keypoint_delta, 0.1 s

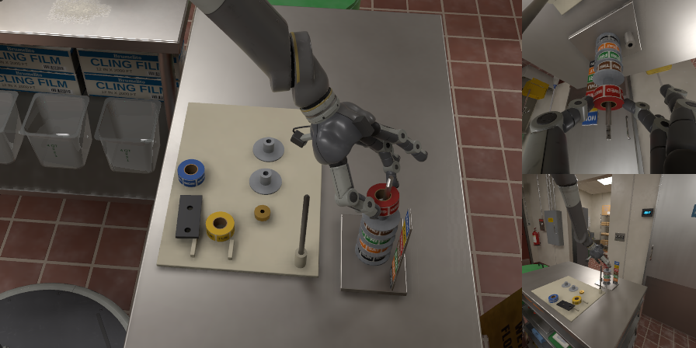R 211 949 722, 58 75 -33, 53 -4 84, 47, tips 0 -37 176, 30 94 176, 0 33 178, -30 95 176. Base. Camera 1137, 1 78 62, 100 -1 0

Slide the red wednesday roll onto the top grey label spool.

R500504500508500512492501488t500510498i500500500m500486497r500500500 B500500500
